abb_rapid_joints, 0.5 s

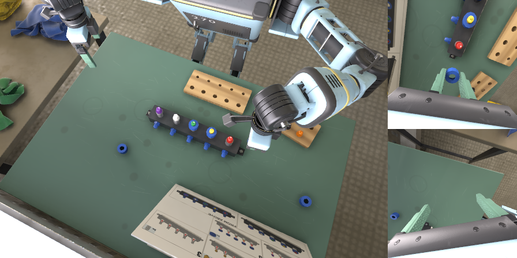R joints 157 68 -99 117 -69 103 -60, 421 -335 992, 0 0 -100, -93 -37 0, 110. L joints 137 40 -84 88 100 -106 -38, 559 237 980, -1 1 -100, -100 -4 1, 30. Torso joints 303. Base. Camera 819 156 1628, -34 -13 -93, -32 95 -1
T_ROB_R: MoveAbsJ [157.2,67.5,-99.4,117.2,-68.6,103.2,-60.3], vmax, fine, tool0;
T_ROB_R: g_MoveTo 110.0;
T_ROB_L: MoveAbsJ [137.4,39.7,-84.2,87.8,100.1,-105.5,-37.9], vmax, fine, tool0;
T_ROB_L: g_MoveTo 30.5;
Set_torso [303.0];
Set_base [0.0,0.0,0.0];

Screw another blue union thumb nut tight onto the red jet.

T_ROB_R: MoveAbsJ [157.2,67.5,-99.4,117.2,-68.6,103.1,-60.3], vmax, fine, tool0;
T_ROB_L: MoveAbsJ [136.8,33.6,-86.7,89.3,100.7,-100.7,-9.0], vmax, fine, tool0;
T_ROB_L: g_MoveTo 21.3;
